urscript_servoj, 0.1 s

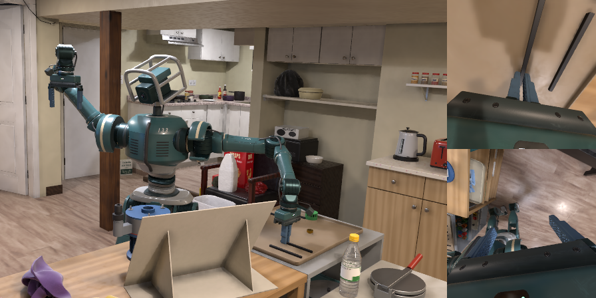R joints -1 135 41 97 -36 112 -144, 297 -292 467, 0 0 -100, 0 -100 0, 110. L joints 72 95 -92 82 -84 71 44, 311 624 18, 0 -2 -100, 85 -52 1, 8. Torso joints 407. Base. Camera 1947 684 652, -97 -19 -18, -20 98 5
servoj([-0.0123, 2.3477, 0.7130, 1.6890, -0.6301, 1.9506, -2.5219]) # right
rq_move(0) # right
servoj([1.2567, 1.6647, -1.6040, 1.4333, -1.4711, 1.2371, 0.7668]) # left
rq_move(237) # left
set_torso([0.407])
set_base([0.000, 0.000, 0.0000])

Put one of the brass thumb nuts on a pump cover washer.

servoj([1.2518, 1.6510, -1.5997, 1.3777, -1.4686, 1.2263, 0.7180]) # left
rq_move(254) # left
